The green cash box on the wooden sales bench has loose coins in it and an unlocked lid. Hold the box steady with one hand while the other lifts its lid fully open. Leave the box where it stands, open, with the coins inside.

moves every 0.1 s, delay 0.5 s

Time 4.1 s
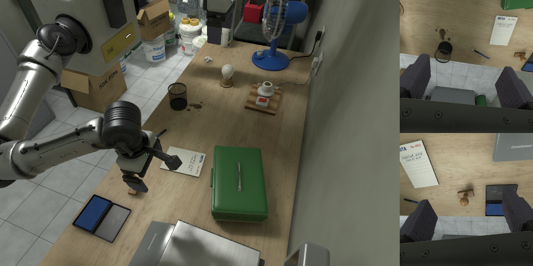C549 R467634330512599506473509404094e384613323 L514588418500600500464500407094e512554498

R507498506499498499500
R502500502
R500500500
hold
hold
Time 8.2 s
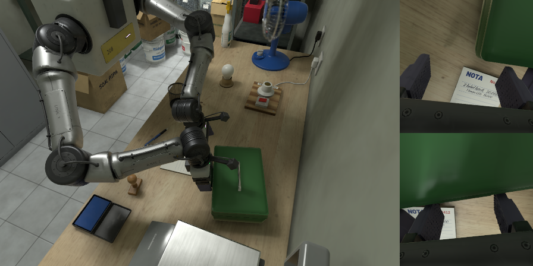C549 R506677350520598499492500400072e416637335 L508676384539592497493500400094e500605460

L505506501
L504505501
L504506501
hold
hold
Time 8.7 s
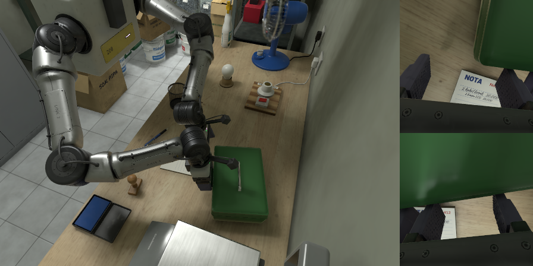C549 R506677350521598499492500400070e416637335 L508678383539592496491499400094e499606460

R500497499 L503508501
R499495499 L503510501
R500490499 L503512502
R500485499 L503513502
R502478499
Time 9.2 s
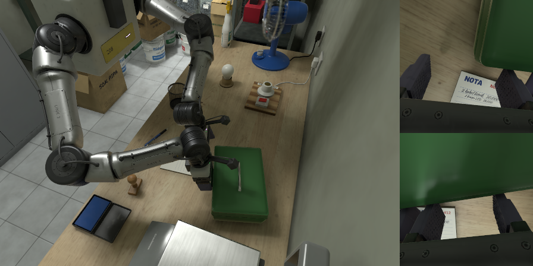C549 R506677350521598499492500400070e416637335 L509679383540592495491498400093e500607461

R503476499
R507469499500500499500 L503510502
R511465499 L502507502
R517462498500500498500 L502505502
R523461498 L501505502
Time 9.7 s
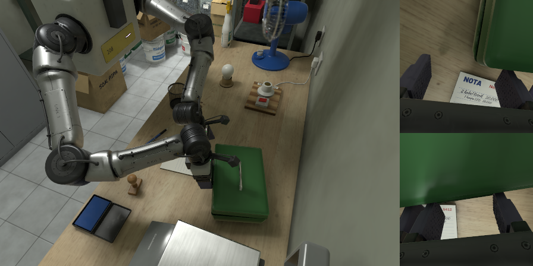C549 R506673350520598498492500400070e417636335 L509680382541591493491496400092e500607461

R529462498 L501505501504499502500
R534465497500501498500
R539471497
R542475497500500498500
R543482497
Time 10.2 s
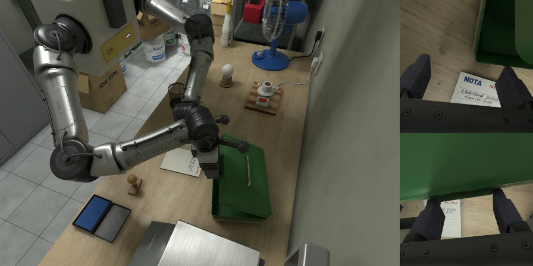C549 R512656350521598498493500400070e423630334 L509680383540591494492497400093e500607461

R542487497500500498500
R540493497500500496500
R538497498500500494500
R533501498500500494500
R527504498500500495500
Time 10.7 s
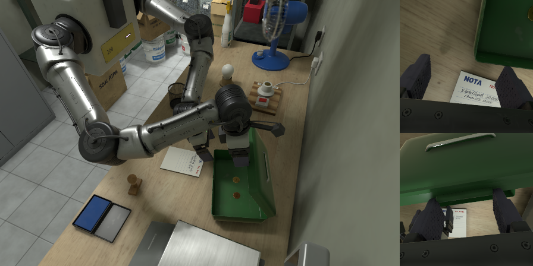C549 R532639348523597498493500400070e442621341 L508679383540592495492498400093e500607460

R522505498
R517505499500500498500
R512505499500500498500
R508504499500500498512
hold
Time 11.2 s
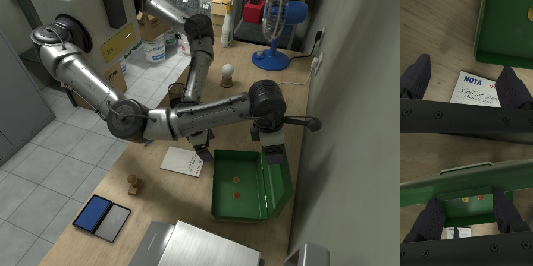C549 R550635347530595498493500400070e458613353 L508679383540592495492498400093e500607460

R500503500
hold
hold
hold
hold
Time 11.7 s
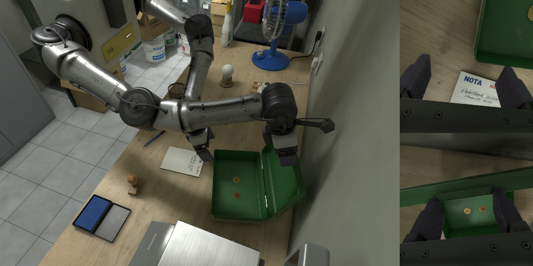C549 R560636346534594497493500400070e464609360 L508679383540592495492498400093e500607460

hold
R494496500500500500506 L500500502
R485492500 L497494502
R473488501e476508473 L492485503e502487500
R463486502 L488478505e504480501
R456484502 L485472507
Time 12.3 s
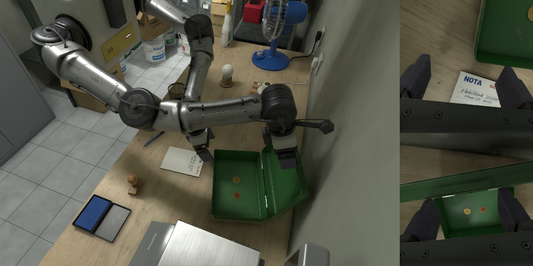C549 R559637346534594498493500400082e464610360 L508679382540592495492498400093e500607460

R454485503 L482469508
R456487503 L481470508
R461489502 L481472506
R471492501 L485479504
R481495501 L490486501
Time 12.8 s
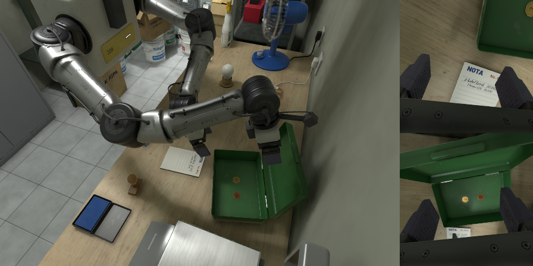C549 R546631347534594497493500400088e455613349 L505672384539592497492500400094e501602461

R491498501 L495493500
hold
hold
hold
hold
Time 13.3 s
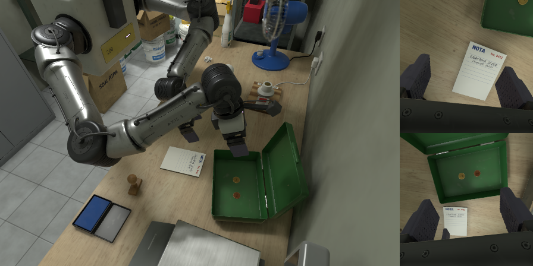C549 R526624348535594497493500400088e438616337 L496658388539592497492500400094e503592463

hold
hold
hold
hold
hold
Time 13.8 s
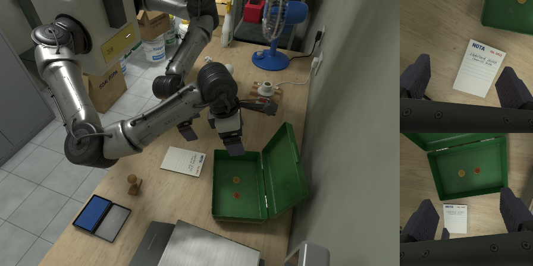C549 R525624349534594498493500400088e436617336 L495656388539592497493500400094e503591463

hold
hold
hold
hold
hold
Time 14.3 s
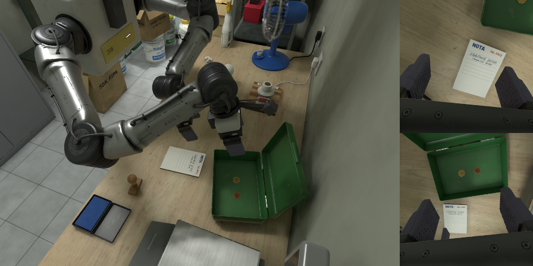C549 R525624349534594498493500400088e436617336 L495657388539592497493500400094e503591463

done
